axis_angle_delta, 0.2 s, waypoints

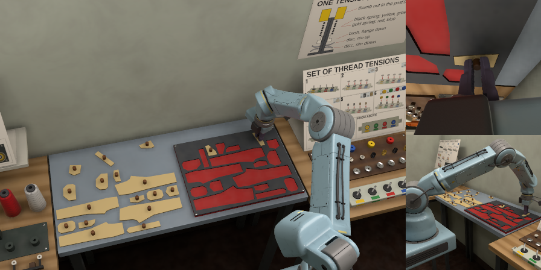R 677 -115 28, 0 0 -100, 96 29 0, 10. Base. Camera -252 468 1343, 59 -23 -78, -30 -95 5

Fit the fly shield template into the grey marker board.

position: 0.0 0.0 -0.1; gripper: 2.0
